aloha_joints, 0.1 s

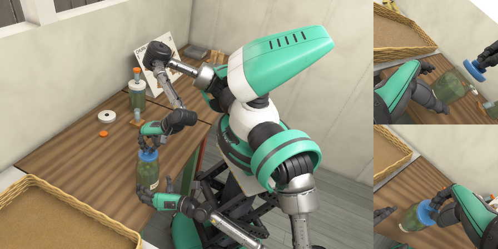R joints 118 27 -98 126 79 -113 137, 389 -75 220, 4 -6 -100, 72 -69 7, 6, tips 17 35 123, 25 55 125, 7 57 124, -10 43 56, -22 42 51. L joints 1 48 -38 132 1 -15 113, 381 -9 106, 11 -97 -23, -99 -12 1, 96, tips 15 11 123, 21 -105 124, 4 -105 125, -13 -106 122, -28 -104 102. Torso joints 243. Base. Camera 538 568 880, -32 -71 -63, -94 32 11
[0.016, 0.834, -0.664, 2.296, 0.015, -0.268, 1.966, 1.00, 0.015, 0.011, 0.123, 0.021, -0.105, 0.124, 0.004, -0.105, 0.125, -0.013, -0.106, 0.122, -0.028, -0.104, 0.102, 2.053, 0.471, -1.712, 2.203, 1.383, -1.966, 2.395, 0.07, 0.017, 0.035, 0.123, 0.025, 0.055, 0.125, 0.007, 0.057, 0.124, -0.010, 0.043, 0.056, -0.022, 0.042, 0.051, 0.243, 0.000, 0.000, 0.000]

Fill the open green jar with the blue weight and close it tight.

[0.016, 0.833, -0.665, 2.293, 0.015, -0.267, 1.966, 1.00, 0.015, 0.011, 0.123, 0.021, -0.105, 0.124, 0.004, -0.105, 0.125, -0.013, -0.106, 0.122, -0.028, -0.104, 0.102, 2.049, 0.461, -1.721, 2.193, 1.386, -1.968, 2.407, 0.00, 0.020, 0.059, 0.113, 0.021, 0.043, 0.120, 0.006, 0.046, 0.119, -0.010, 0.043, 0.056, -0.021, 0.042, 0.051, 0.245, 0.000, 0.000, 0.000]
